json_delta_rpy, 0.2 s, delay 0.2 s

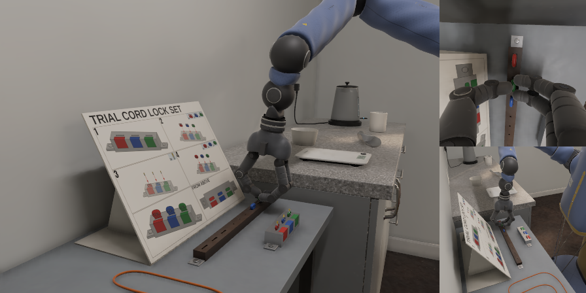R 594 70 33, 13 4 -99, -95 -28 -14, 0, tips 0 -12 159, 15 11 160, -15 11 160. Camera 47 806 334, 67 -72 -18, -73 -69 1

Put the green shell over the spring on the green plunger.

{"arm": {"position": {"x": -27.9, "y": 11.2, "z": 11.5}, "rotation": {"roll": -1.6, "pitch": 4.2, "yaw": 0.0}}}
